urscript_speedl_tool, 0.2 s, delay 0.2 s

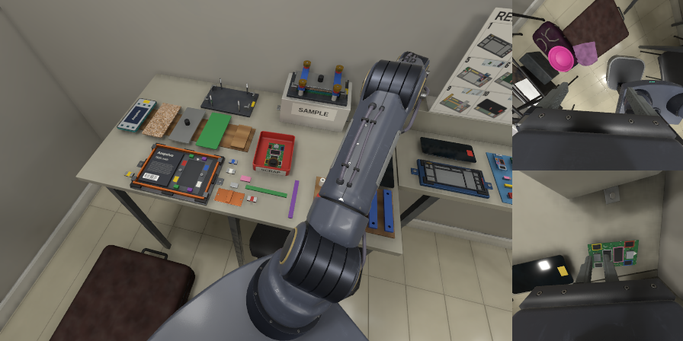R 422 633 625, 0 100 1, 38 -1 93, 20. L -507 309 -65, 0 100 0, 81 0 59, 110. Base. Head -36 56. Camera 675, 0 83 56, 100 0 0

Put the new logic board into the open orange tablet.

speedl(in_tool([-0.001, 0.000, 0.018, 0.00, 0.00, 0.00]), a=5) # right
rq_move(208) # right
speedl(in_tool([0.000, 0.000, 0.000, 0.00, 0.00, 0.00]), a=5) # left
rq_move(0) # left
set_base([0.000, 0.000, 0.00])
set_head([0.00, 0.00])
